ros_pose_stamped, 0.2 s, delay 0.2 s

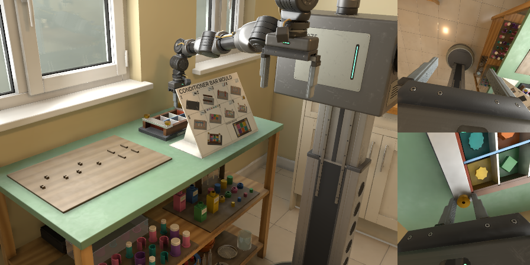R -90 -832 83, 0 0 -100, 100 -4 0, 36. L 456 34 452, 0 0 -100, 0 -100 0, 110. Base. Camera 1254 439 693, -71 -60 -38, -65 76 2
right_pose: {position: {x: -0.0901, y: -0.8317, z: 0.0831}, orientation: {x: -0.721, y: -0.693, z: -0.002, w: 0.001}}
right_gripper: {position: 0.0356}
left_pose: {position: {x: 0.4558, y: 0.0339, z: 0.4523}, orientation: {x: -1.000, y: 0.000, z: 0.000, w: 0.000}}
left_gripper: {position: 0.1100}
base: {forward: 0.0000, left: 0.0000, turn_left: 0.000}

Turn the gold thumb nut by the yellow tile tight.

right_pose: {position: {x: -0.0900, y: -0.8320, z: 0.0833}, orientation: {x: -0.330, y: -0.944, z: -0.002, w: -0.001}}
left_pose: {position: {x: 0.4561, y: 0.0340, z: 0.4522}, orientation: {x: -1.000, y: 0.000, z: 0.000, w: 0.000}}
base: {forward: -0.0001, left: 0.0001, turn_left: 0.000}
